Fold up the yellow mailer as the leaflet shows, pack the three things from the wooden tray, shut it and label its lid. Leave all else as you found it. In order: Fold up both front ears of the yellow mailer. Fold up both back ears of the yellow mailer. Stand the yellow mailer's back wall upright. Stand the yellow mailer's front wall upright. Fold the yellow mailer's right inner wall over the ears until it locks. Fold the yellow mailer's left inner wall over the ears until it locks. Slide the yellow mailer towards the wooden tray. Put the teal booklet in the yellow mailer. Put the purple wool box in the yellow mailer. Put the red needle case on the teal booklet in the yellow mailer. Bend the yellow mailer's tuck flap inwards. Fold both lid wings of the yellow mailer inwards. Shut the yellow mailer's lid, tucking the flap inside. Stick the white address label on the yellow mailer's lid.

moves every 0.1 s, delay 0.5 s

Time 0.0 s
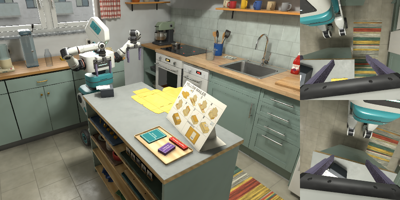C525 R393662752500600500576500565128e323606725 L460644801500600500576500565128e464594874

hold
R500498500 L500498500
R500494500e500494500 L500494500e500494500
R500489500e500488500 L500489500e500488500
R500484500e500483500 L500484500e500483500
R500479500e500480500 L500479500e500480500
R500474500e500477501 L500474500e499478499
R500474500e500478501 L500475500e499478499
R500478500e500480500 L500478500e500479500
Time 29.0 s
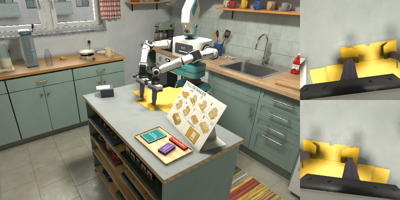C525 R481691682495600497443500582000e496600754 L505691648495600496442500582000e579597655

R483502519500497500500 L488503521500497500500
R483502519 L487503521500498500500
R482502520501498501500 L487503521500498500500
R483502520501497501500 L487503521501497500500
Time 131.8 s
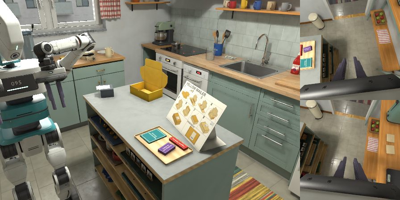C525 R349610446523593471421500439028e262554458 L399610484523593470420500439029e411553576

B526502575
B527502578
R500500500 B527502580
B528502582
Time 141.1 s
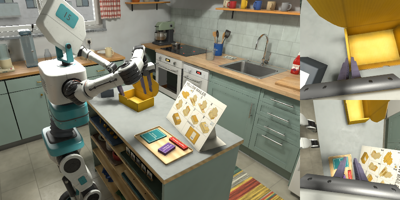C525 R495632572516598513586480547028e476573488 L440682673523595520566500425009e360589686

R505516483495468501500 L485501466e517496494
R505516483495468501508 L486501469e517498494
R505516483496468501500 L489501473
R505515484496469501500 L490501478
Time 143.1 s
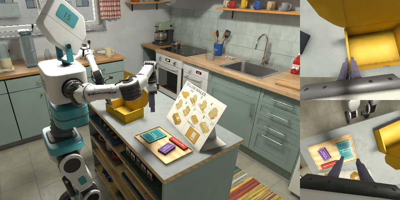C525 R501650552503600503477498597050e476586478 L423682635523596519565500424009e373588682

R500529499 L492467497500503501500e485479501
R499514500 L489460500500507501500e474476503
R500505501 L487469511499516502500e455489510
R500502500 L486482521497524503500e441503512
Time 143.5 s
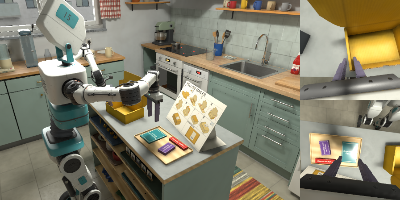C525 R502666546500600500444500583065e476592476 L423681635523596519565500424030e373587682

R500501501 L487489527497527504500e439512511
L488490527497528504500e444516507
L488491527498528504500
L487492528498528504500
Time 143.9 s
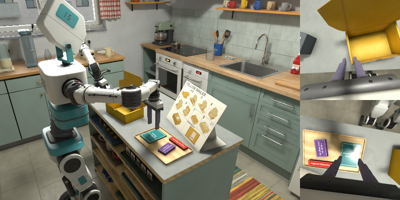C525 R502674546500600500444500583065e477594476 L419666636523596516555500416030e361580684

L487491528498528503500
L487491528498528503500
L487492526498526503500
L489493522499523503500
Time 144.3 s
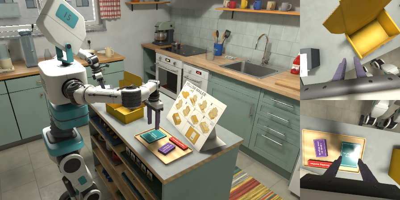C525 R502675546500600500444500583065e477595476 L413662647522598501517498401030e336586687

L493495515500516503500
L496497508500508502500
L498499503500503501500
L499500502500501500500
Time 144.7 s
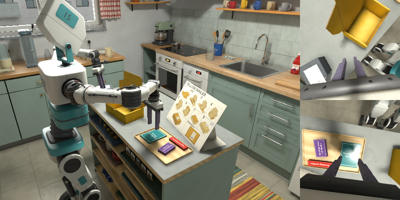C525 R502675546500600500444500583065e477595476 L407658659516598490477493403030e324592686

hold
hold
hold
R500516499
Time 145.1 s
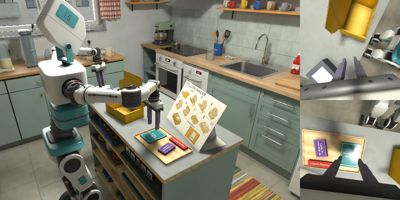C525 R503675546500600500444500583065e477595476 L405656664511598486462492408030e323593686

R500531499
R500535499
R500529499
R500520499
R500511500
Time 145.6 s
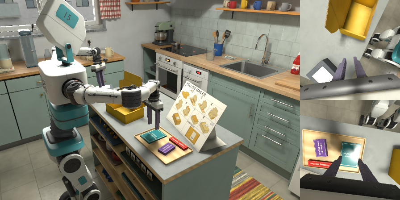C525 R503675546500600500444500583065e477595477 L405656664512598487462492408030e323593686

R500505500
R500502499
R504502494
R507502490
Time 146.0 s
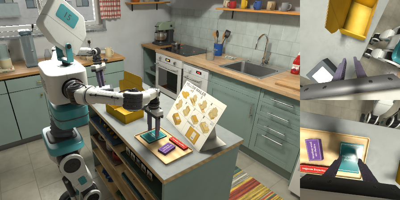C525 R502689545499600500444500583065e478600478 L405656664512598487462492408030e323593686

R505502491500500500500
hold
R500497499
R499492500500500500540e500495501
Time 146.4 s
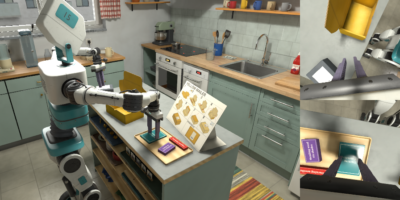C525 R503690545500600500444500583065e478600478 L405656664512598487462492408030e323593686

R499490501500500500540e500493501
R500492500500500500540
R500495500500500500540
R500498500500500500537
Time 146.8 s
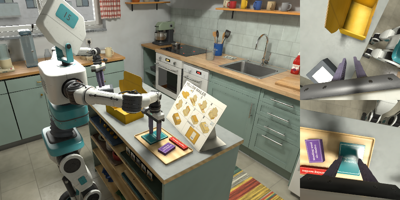C525 R504690543500600500444500583065e477600476 L405656664512598487462492408030e323593686

R500499500
hold
hold
hold
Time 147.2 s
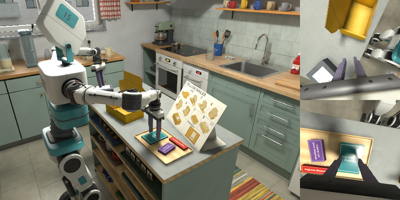C525 R504687543500600500444500583086e477598476 L405656664512598487462492408030e323593686

hold
hold
R501505500
R501510500500499500500
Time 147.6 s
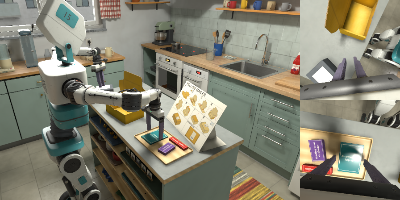C525 R504686543500600500444500583112e477598476 L405656664512598487462492408030e323593686

R501513499
R501513500
R500509500
hold
R499501500
R500501500500500500460
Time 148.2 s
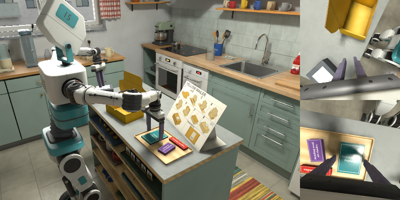C525 R505690543500600500443500582112e477599476 L405656664512598487462492408030e323593686

R500500500500500500460
R500500500500500500460
hold
R500500500500500500490
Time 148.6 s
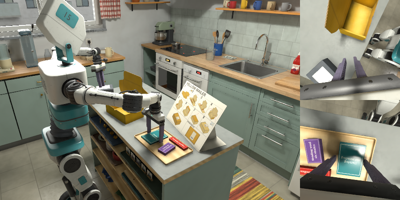C525 R505692543500600500443500582112e478600477 L405656664512598487462492408030e323593686

R500500500500500500490
R500500500500500500490
hold
hold
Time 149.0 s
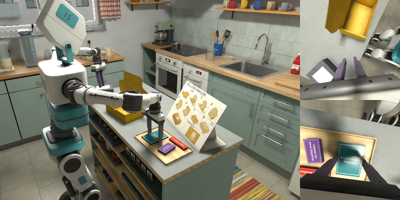C525 R505692543500600500443500582099e478600477 L405656664512598487462492408030e323593686

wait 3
R500489500
R500476500
R500462500
R499454501
R493454509
R486461519e503483511
R479476530499499500500e507484520
R473490537499498501500e510489528 L500500500
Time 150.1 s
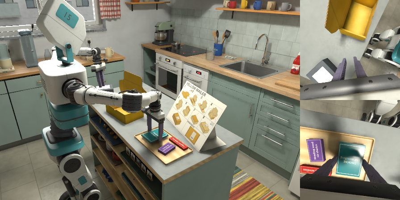C525 R505685543500600500443500582099e477598475 L405656664512598487462492408030e323593686

R470498541500498501500e511492533
R469500542
R469500541501499500500
R470500541501498500500
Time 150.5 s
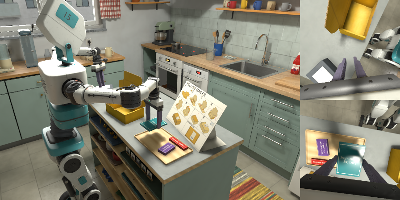C525 R501667548501600500443500582099e478591479 L405656664511598487462492408030e323593686

R470500542501498500500
R470501542501498500500e502495543
R470501541e499494544
R469500541500498500500e496495546
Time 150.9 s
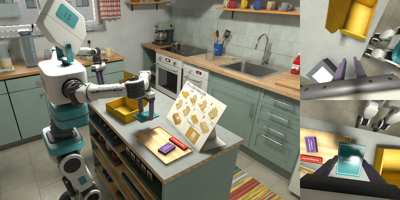C525 R488666566500600499441501581099e482588494 L405656664512598487462492408030e323593686

R469500541e494498545
R470500542501499501500e491500544
R470500542501498501500
R470500541501498500500
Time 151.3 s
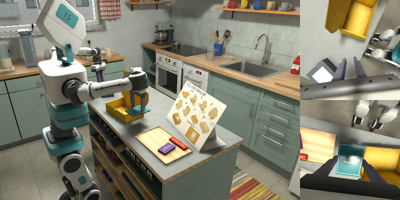C525 R475666584501600500439501579099e483586513 L405656664511598487462492408030e323593686

R470500541
R471501540501499500500
R475505534501498500500
R481509527
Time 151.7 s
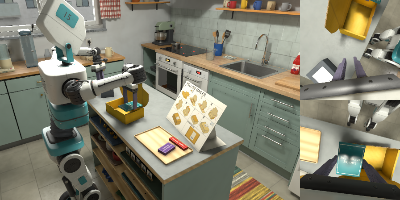C525 R461667602500600499437500578099e479586534 L405656664511598487462492408030e323593686

R488508517
R495505509
R498502504
hold
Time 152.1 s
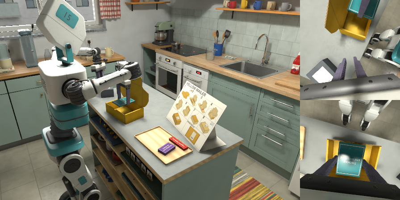C525 R448667620500600499436501576099e471588552 L405656664511598487462492408030e323593686

hold
R500500500
hold
hold
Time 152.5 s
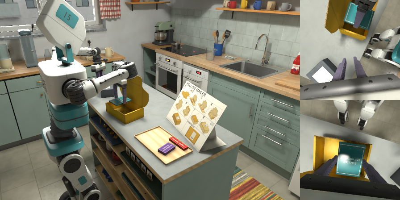C525 R444670627500600500435500576099e468590557 L405656664512598487462492408030e323593686

R501518501
R502536501
R502544501e498520507
R502540502
R501530501
R501518500
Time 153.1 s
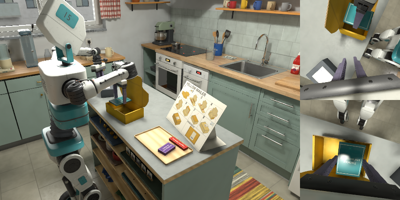C525 R444671627500600500435500576099e468592557 L405656664512598487462492408030e323593686

R501509500
R500504500500500500510
R499502500500500500509
hold
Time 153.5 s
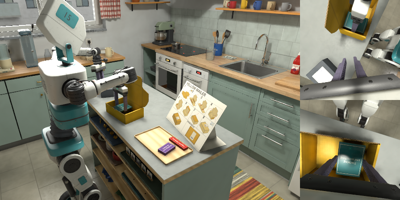C525 R445689627500600500435500576099e467600559 L405656664512598487462492408030e323593686

R500500500
hold
hold
hold
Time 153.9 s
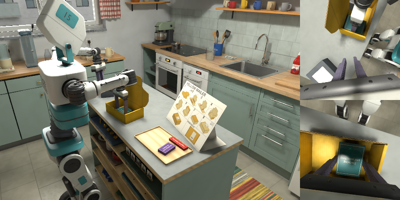C525 R445693627500600500435500576099e467602560 L405656664512598487462492408030e323593686

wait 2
R499476499
R499454498
R502447492500504500500
R507453484499510500500
R517468472499521500500
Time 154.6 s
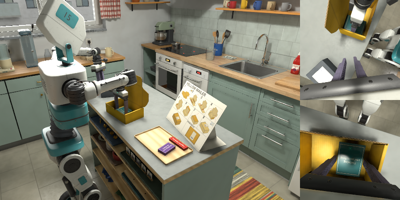C525 R445693627500600500435500576108e467602560 L405656664512598487462492408030e323593686

R525485461500530500500
R529495456500534501500e521487454
R530497455499534501500
R531499455499535500500
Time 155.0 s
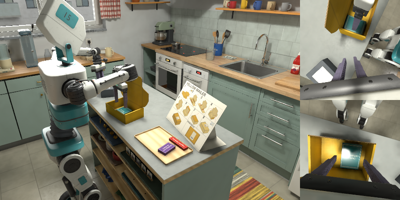C525 R446672624500600500440500580108e470590554 L405656664512598486462492408030e323593686

R531499455499535500500
R531499455499534500500
R531499455499534500500e504494453
R530499455499535500500
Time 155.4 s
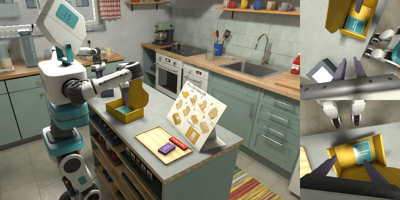C525 R458668606500600501484499599108e478584535 L405656664512598486462492408030e323593686

R530498455499535500500
R530498455500534500500
R530498455500534500500
R530498455499534500500
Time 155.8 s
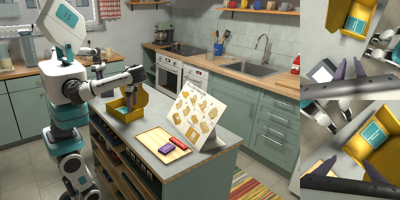C525 R471667586500600500536499593108e482582514 L405656664512598486462492408030e323593686

R531499455499535500494e489503462
R531499456499535500500
R530498456499534500485
R530498455499534500500
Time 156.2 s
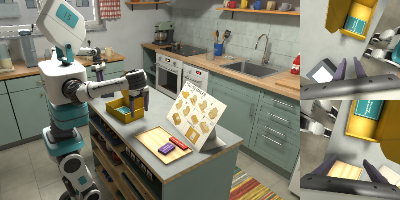C525 R484666566500600501578499562108e480583492 L405656664512598486462492408030e323593686

R531499455499534500490
R531499455499534500500
R530499456499534499491e487505479
R530498456499535499500e489509482
